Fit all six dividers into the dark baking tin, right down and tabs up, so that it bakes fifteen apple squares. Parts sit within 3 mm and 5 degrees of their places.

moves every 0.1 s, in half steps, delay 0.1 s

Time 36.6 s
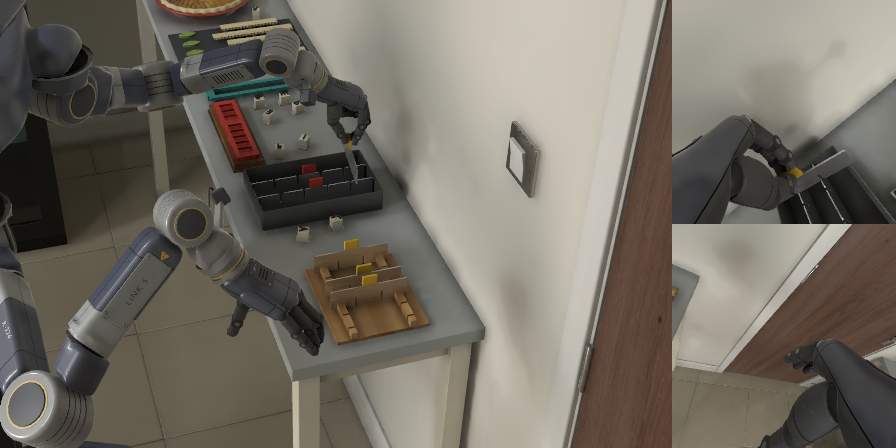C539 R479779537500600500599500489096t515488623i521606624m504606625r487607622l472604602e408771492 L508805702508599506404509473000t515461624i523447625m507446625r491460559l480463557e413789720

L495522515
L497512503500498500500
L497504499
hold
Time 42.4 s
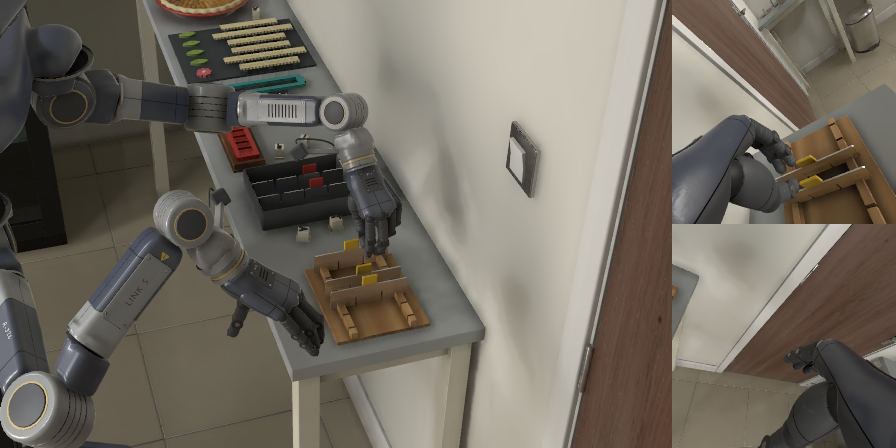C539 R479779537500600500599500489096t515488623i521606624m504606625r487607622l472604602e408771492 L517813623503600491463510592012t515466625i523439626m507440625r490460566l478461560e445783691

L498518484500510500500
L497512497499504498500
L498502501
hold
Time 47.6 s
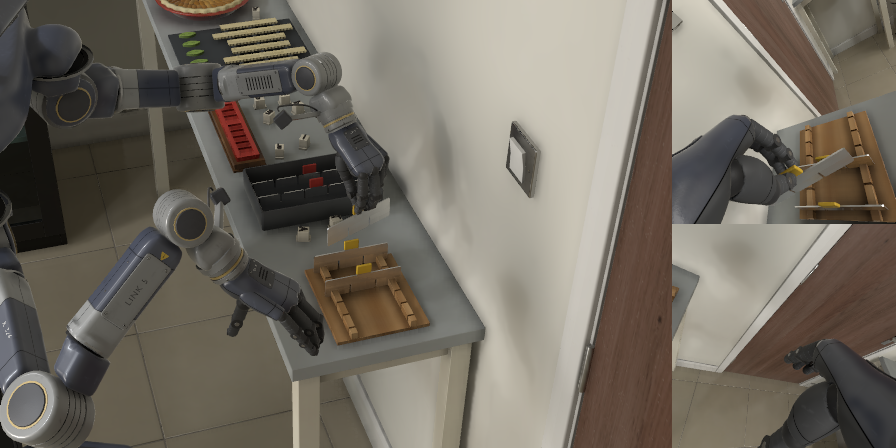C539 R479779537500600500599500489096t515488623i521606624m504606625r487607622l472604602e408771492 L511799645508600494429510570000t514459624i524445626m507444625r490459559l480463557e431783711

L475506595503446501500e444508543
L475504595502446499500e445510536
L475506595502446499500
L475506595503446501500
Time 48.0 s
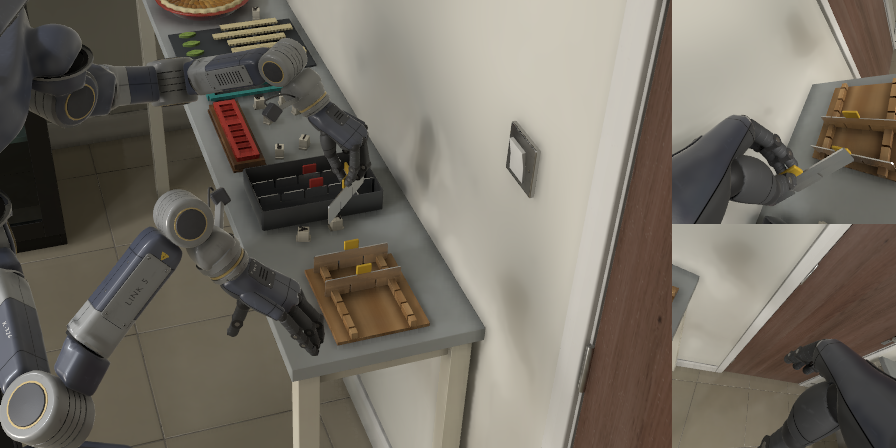C539 R479779537500600500599500489096t515488623i521606624m504606625r487607622l472604602e408771492 L504801670510600499405509529000t514459624i524445626m507444625r490459559l480463557e418786719

L475504595503446501500
L475504595502446499500e461506515
L476506593502446499500e465504514
L479514579502454499500e474508506
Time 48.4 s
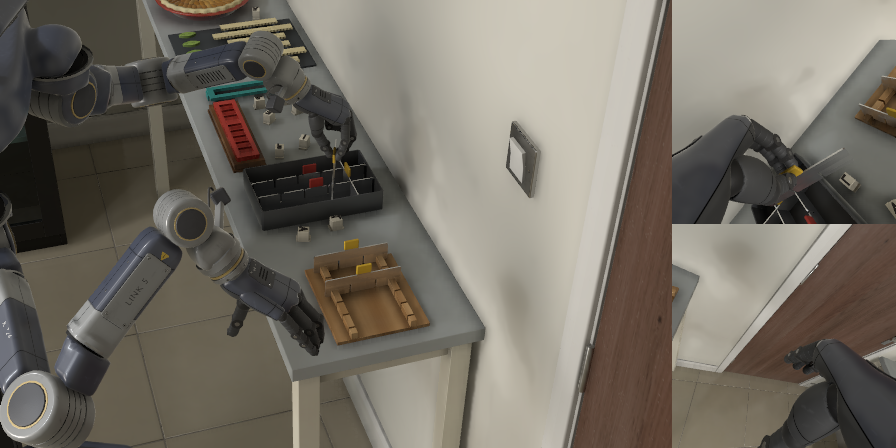C539 R479779537500600500599500489096t515488623i521606624m504606625r487607622l472604602e409771492 L499802691509600504401509488000t514459624i524445626m507444625r490459559l480463557e408788723

L484522560502466499500e479512502
L491526533503480501500
L494524513
L497512503500498500500
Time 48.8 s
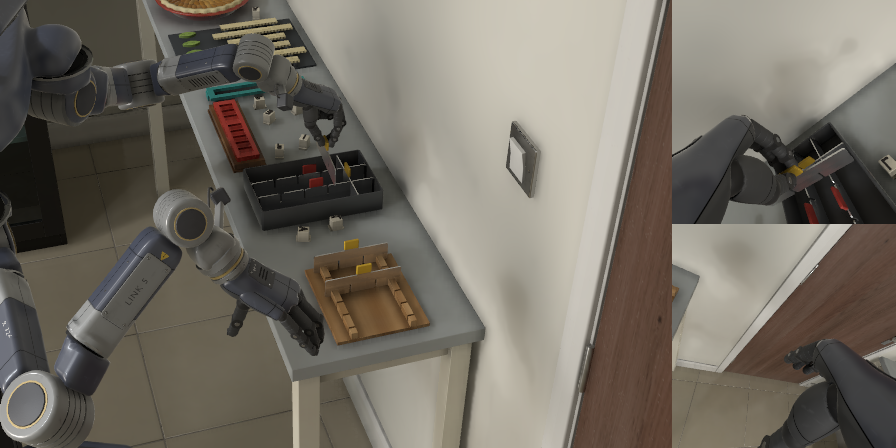C539 R479779537500600500599500489096t515488623i521606624m504606625r487607622l472604602e409771492 L497807700508599507405509471000t514459624i524445626m507444625r490459559l480463557e404791723

hold
hold
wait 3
L499498498
hold
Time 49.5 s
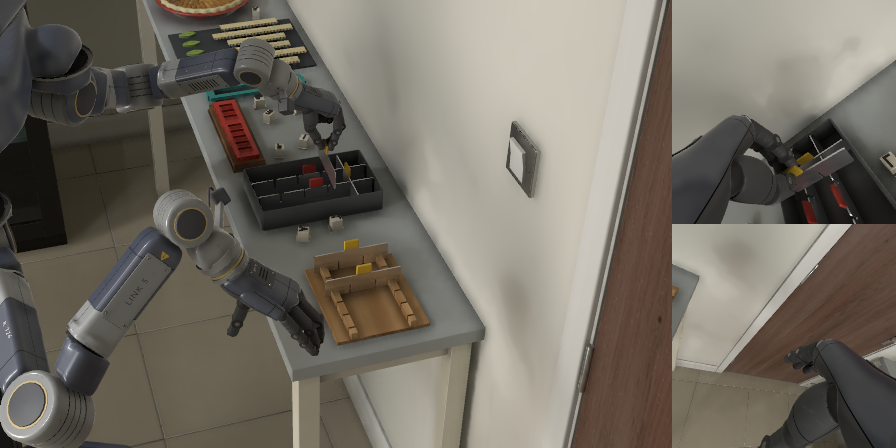C539 R479779537500600500599500489096t515488623i521606624m504606625r487607622l472604602e409771492 L497808700508600506405509471000t514459624i524445626m507444625r490459559l480463557e404791723

hold
hold
L498510494507498502500
L497522493512496504500
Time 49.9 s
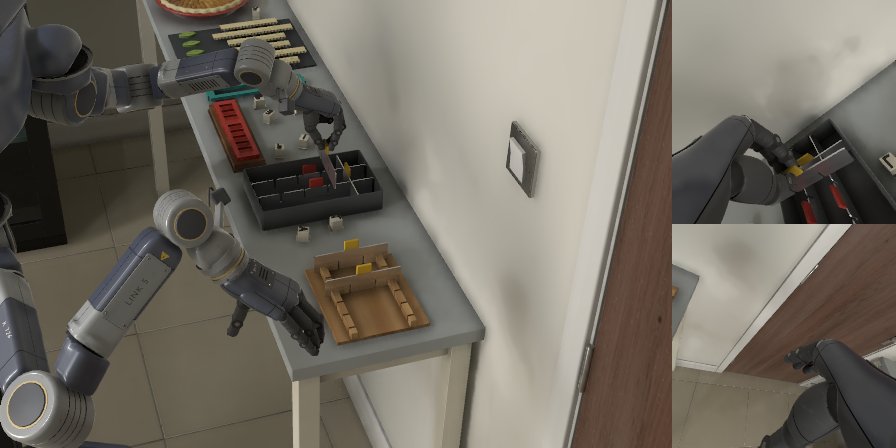C539 R479779537500600500599500489096t515488623i521606624m504606625r487607622l472604602e409771492 L497810699507599510405509470000t514459624i524445626m507444625r490459559l480463557e405791722

L497522493
L499516496503498501500
L499514496
L499514496
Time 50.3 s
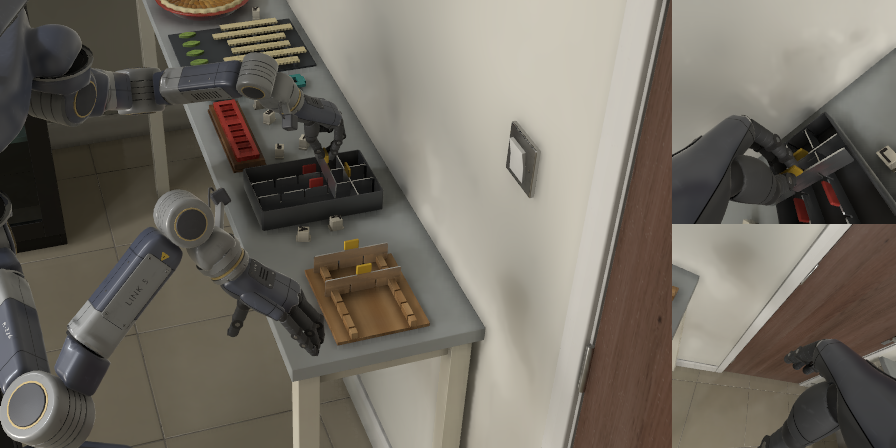C539 R479779537500600500599500489096t515488623i521606624m504606625r487607622l472604602e409771492 L497813699505599512405509469000t514459624i524445626m507444625r490459559l480463557e405793721

L497516499497500497500
L497516503492500497500
L496520506490500497500
L495526508490500497500e475516497
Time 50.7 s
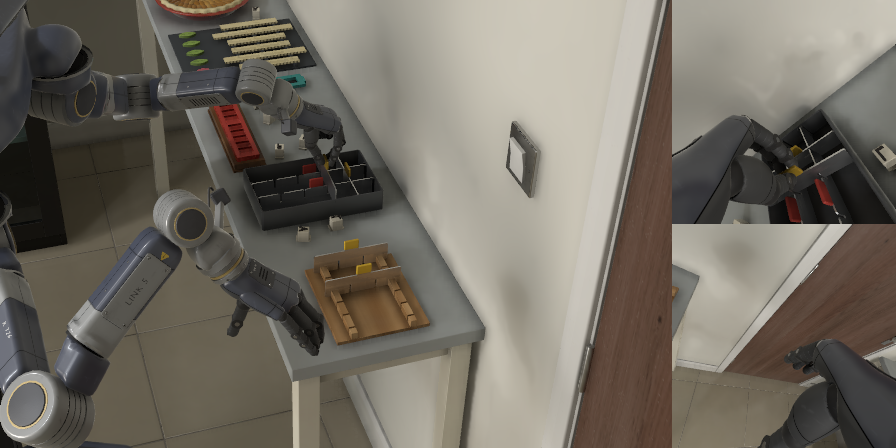C539 R479779537500600500599500489096t515488623i521606624m504606625r487607622l472604602e409771492 L497818700507599507406509468000t514459624i524445626m507444625r490459559l480463557e402797720

L496528506490500497500e477514496
L497526503
L496522501497500499500
L498514501
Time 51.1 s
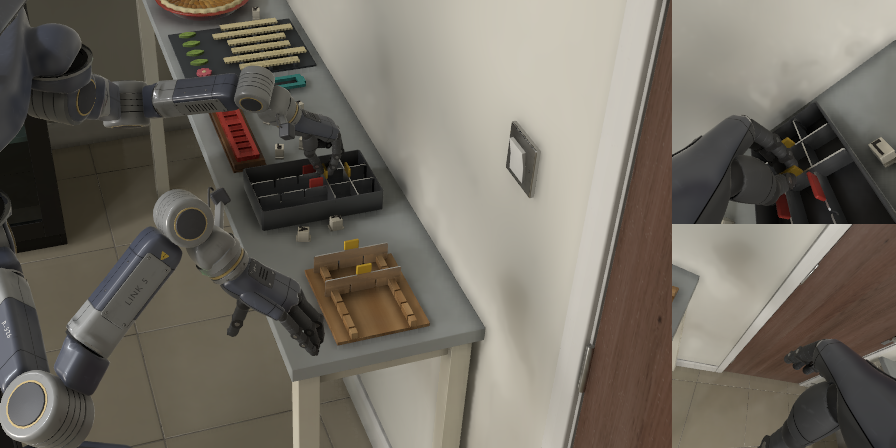C539 R479779537500600500599500489096t515488623i521606624m504606625r487607622l472604602e408771492 L497824700508600503406509468000t514459624i524445626m507444625r490459559l480463557e398800719

L498506501
hold
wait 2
Lt502488496i499506498m499506498l500501501
Lt500501500i500501500m500501500l500500501
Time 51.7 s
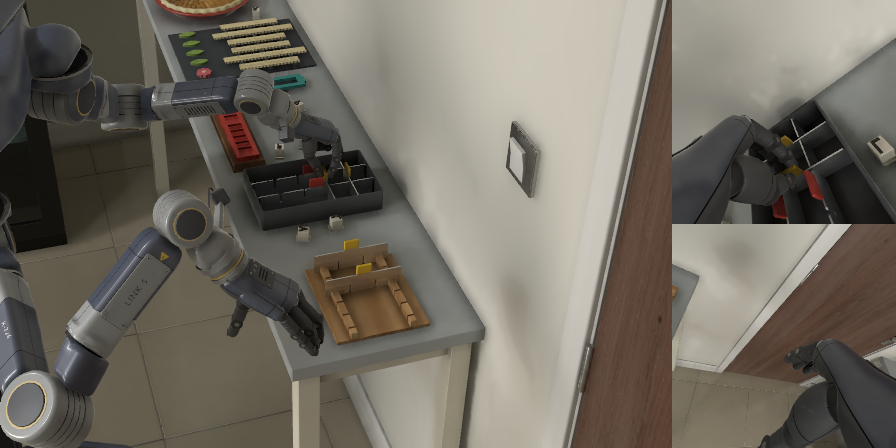C539 R479779537500600500599500489096t515488623i521606624m504606625r487607622l472604602e408771492 L497824700509600503406509468000t514459624i524445626m506444625r490459559l480464557e397800718

Lt500502500i500498500m500499500l500499500
Lt500502500i500497500m500497500l500499499
Lt500502500i500496500m500496500
Lt500506500i500495500m500495500r500500502l500500501
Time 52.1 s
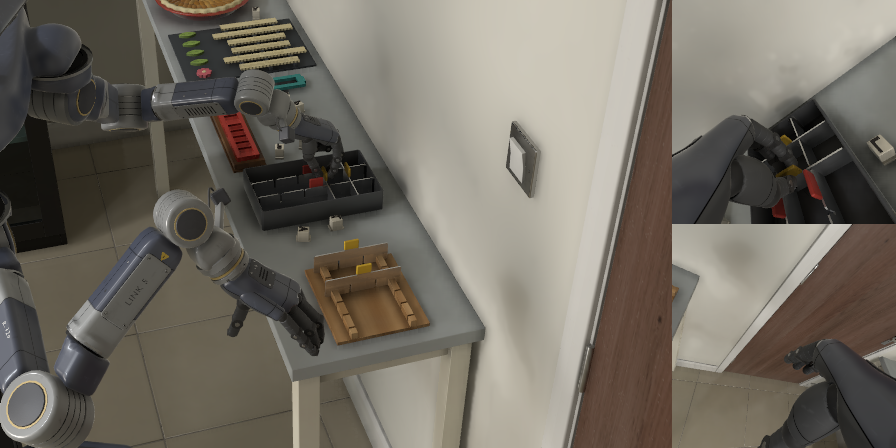C539 R479779537500600500599500489096t515488623i521606624m504606625r487607622l472604602e408771492 L497825700509600503406509468007t514463625i524441626m506441626r490459559l479463557e397800718

Lt501505500i500497500m500498500r500501504l500499501
Li500499500r500501504l500498502
Lr500500504
Lr499499503
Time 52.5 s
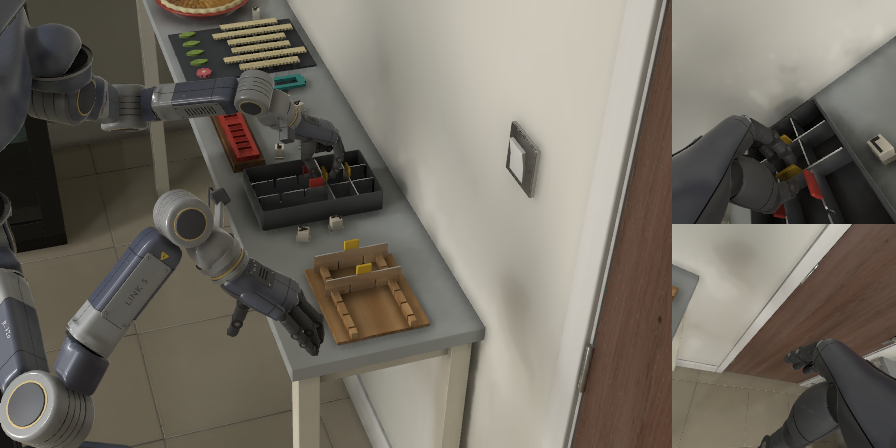C539 R479779537500600500599500489096t515488623i521606624m504606625r487607622l472604602e408771492 L497825700509600503406509468013t515467625i524439626m506439626r491460563l479462559e397800718

L498484501r500500502l500499501
L498460501r500500502
L501446485500510500500
L508442459500526500500
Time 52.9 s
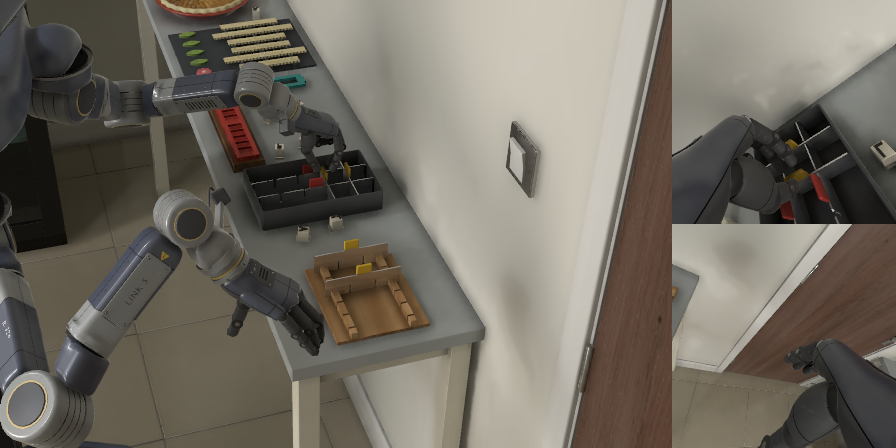C539 R479779537500600500599500489096t515488623i521606624m504606625r487607622l472604602e408771492 L497818699509600502405509471013t515467625i524439626m506439626r490460566l479461560e400797720

L514454435500540500500e535468512
L517478421500550500500e532476505
L519496416499554498500e533486496
L520500413499554498500
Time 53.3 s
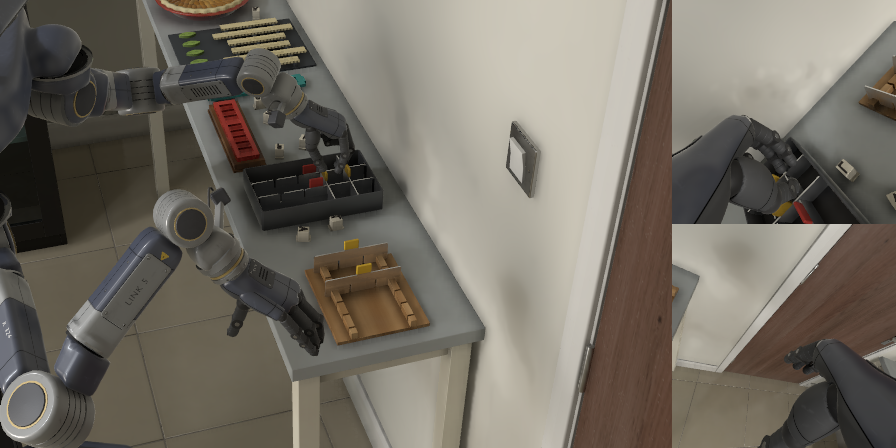C539 R479779537500600500599500489096t515488623i521606624m504606625r487607622l472604602e409771492 L502812680509600499401509512013t515467625i524439626m506439626r490460566l479461560e407792721

L518500414500554500500
L518498414499554498500
L518500414499554498500
L518500414500554500500
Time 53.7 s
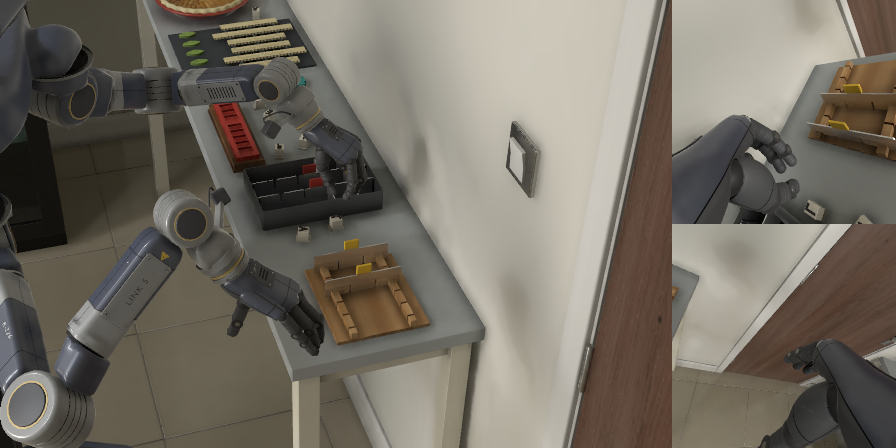C539 R479779537500600500599500489096t515488623i521606624m504606625r487607622l472604602e409771492 L506812663508600496412509547013t515467625i524439626m506439626r490460566l479461560e417790717

L518498414498554501500e561480468
L518498414497554499500e561478464
L519498416499554498500
L518500414499554498500
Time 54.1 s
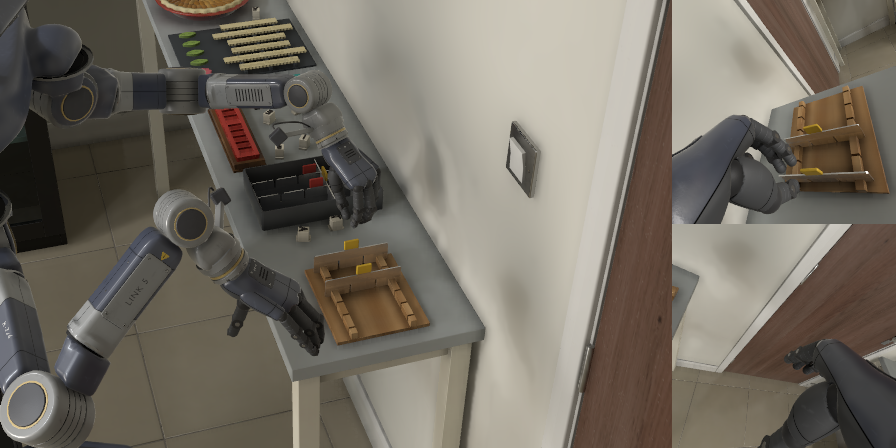C539 R479779537500600500599500489096t515488623i521606624m504606625r487607622l472604602e408771492 L511812643505600492439509579013t515467625i524439626m506439626r490460566l479461560e431785709

L517502421499550498500
L514506435500542500500
L510510453499530498500
L503516475499518498500
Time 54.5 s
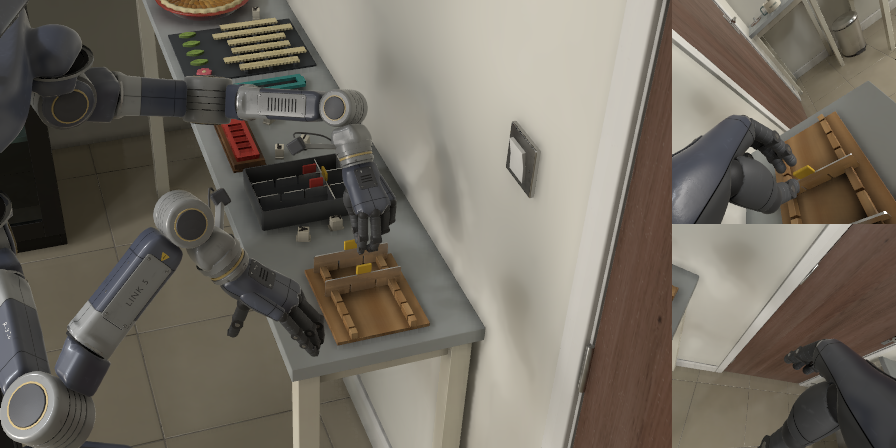C539 R479779537500600500599500489096t515488623i521606624m504606625r487607622l472604602e408771492 L514814627503599490469510594013t515467625i524439626m506439626r490460566l479461560e442783697

L499516492
hold
L497500499
hold
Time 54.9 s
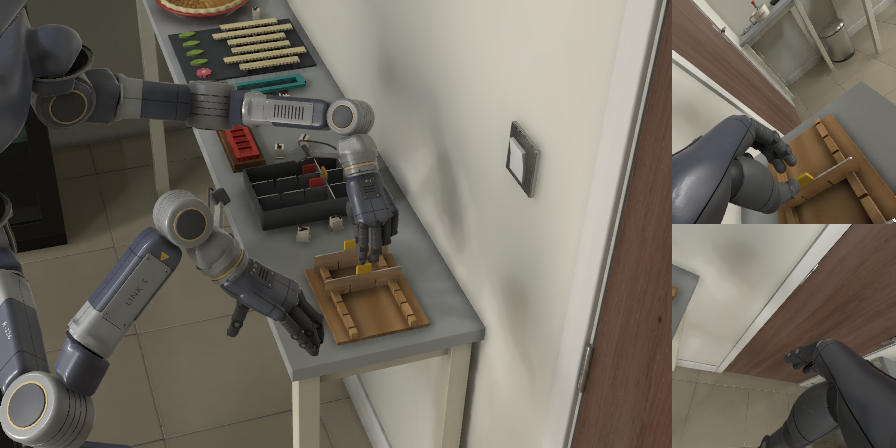C539 R479779537500600500599500489096t515488623i521606624m504606625r487607622l472604602e408771492 L515816627503599490470510595013t515467625i524439626m506439626r490460566l479461560e443784695

hold
L498510501
L499520503
L499524503
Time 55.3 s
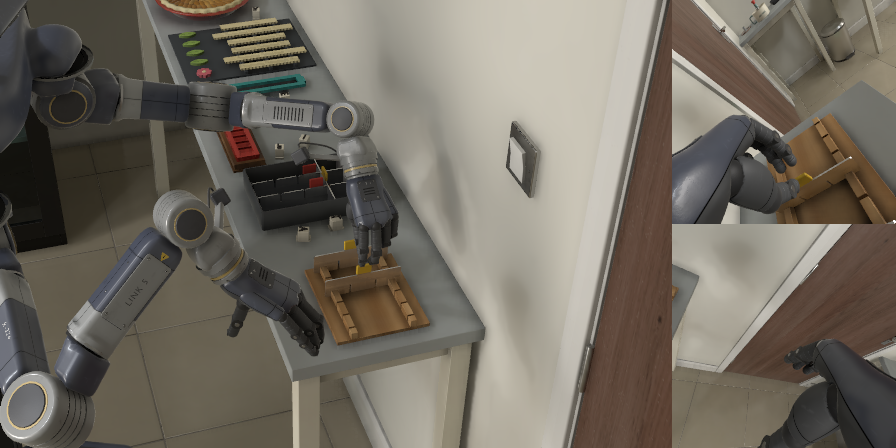C539 R479779537500600500599500489096t515488623i521606624m504606625r487607622l472604602e408771492 L515819627503599490470510595013t515467625i524439626m506439626r490460566l479461560e443785695

L498524501e499504498
L496520500
L498512501
L498506501
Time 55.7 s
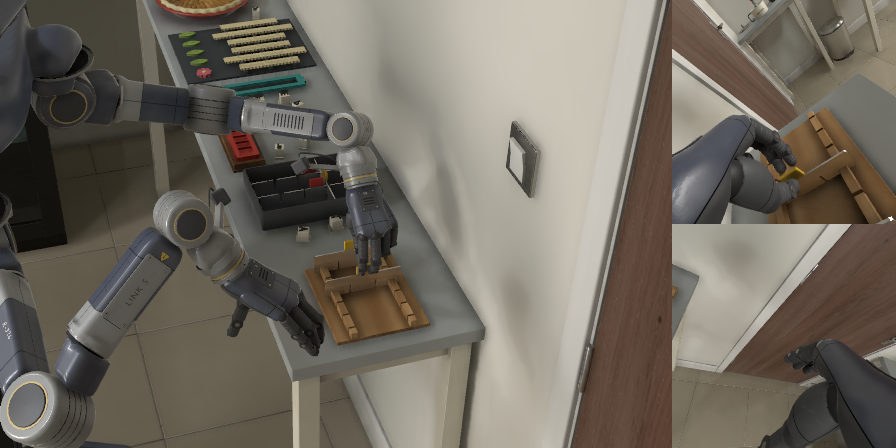C539 R479779537500600500599500489096t515488623i521606624m504606625r487607622l472604602e408771492 L515823627503599490470510595013t515467625i524439626m506439626r490460566l479461560e442786695

hold
hold
Lt500495500i500505500m500505500
Lt500494500i500506500m500506500
Lt500494500i500507500m500506500
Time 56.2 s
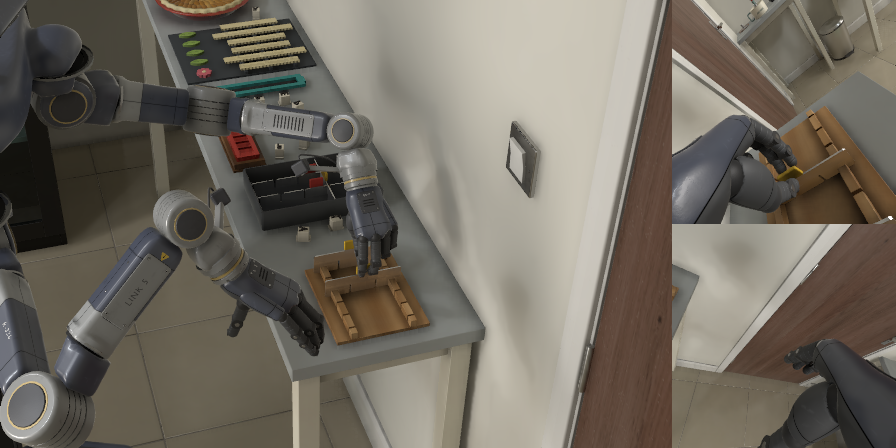C539 R479779537500600500599500489096t515488623i521606624m504606625r487607622l472604602e408771492 L515823627503599490470510595004t515463625i524444626m506444626r490460566l479461560e442786695

Lt500494499i500507499m500506499
Lt501495498i499503498m500503498
Lt502486494i498506497m499506496r500500498l500500498
Lt503477491i497509496m499509495r500500497
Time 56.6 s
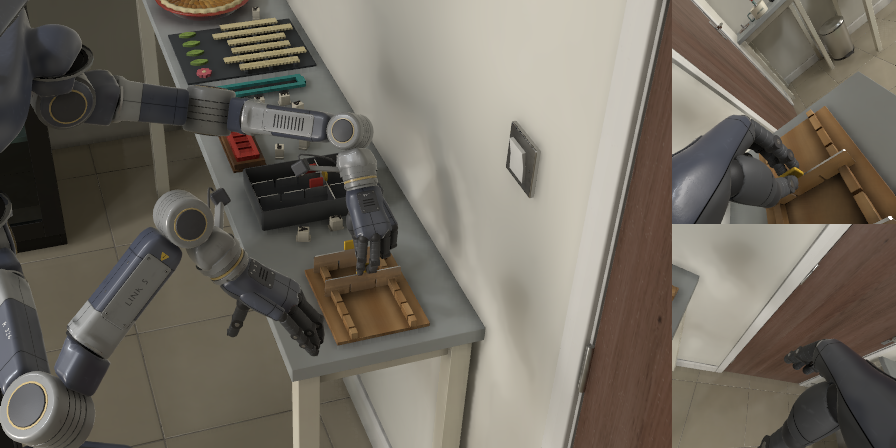C539 R479779537500600500599500489096t515488623i521606624m504606625r487607622l472604602e408771492 L515823627503599490470510595000t515461624i524446625m506446625r490460565l479461559e442786695

L498498501500502500500t503477490i497511496m499510495l501500497
Lr500500497
Lr500500497l501499497
Lt502479491i498511495
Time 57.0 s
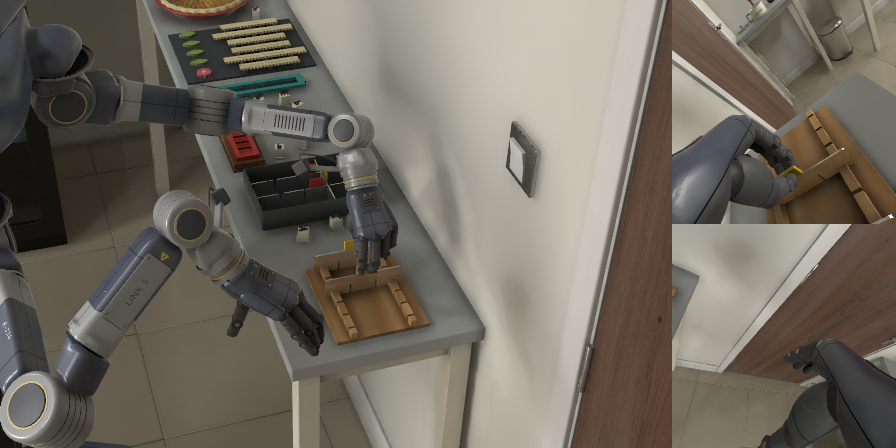C539 R479779537500600500599500489096t515488623i521606624m504606625r487607622l472604602e408771492 L515823627503599490471510595000t515460624i523446626m507446625r490460561l479460555e442786694

Lr500500497l500500498
Ll500500498
Lr500499498l501502501
hold
hold
